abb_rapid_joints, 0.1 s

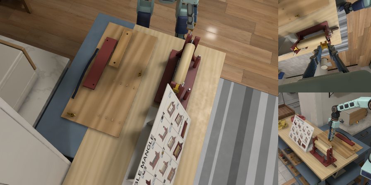R joints -24 8 -26 110 19 58 -82, 468 61 299, 11 21 -97, -94 33 -4, 26. Torso joints 436. Base. Camera 1169 -136 1108, -42 2 -91, -8 100 5
MoveAbsJ [-24.2,8.3,-26.0,110.2,19.0,57.6,-81.8], vmax, fine, tool0;
g_MoveTo 25.9;
Set_torso [436.3];
Set_base [0.0,0.0,0.0];

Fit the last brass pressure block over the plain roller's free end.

MoveAbsJ [-25.4,10.7,-25.6,112.9,23.7,55.3,-87.7], vmax, fine, tool0;
g_MoveTo 14.7;
